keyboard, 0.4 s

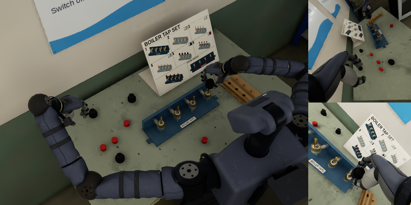R 264 1168 952, 0 100 0, -74 0 67, 35, tips 15 22 124, 24 72 125, 6 71 125, -10 43 56, -22 42 51. L -287 1045 675, 0 100 0, -62 0 -78, 35, tips 15 -22 124, 24 -72 125, 6 -72 126, -10 -40 66, -21 -39 59. Base. Camera 2139, 0 81 58, 100 0 0

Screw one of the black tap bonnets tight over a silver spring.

R> f9 w1 k2 j2 x15 L> x1
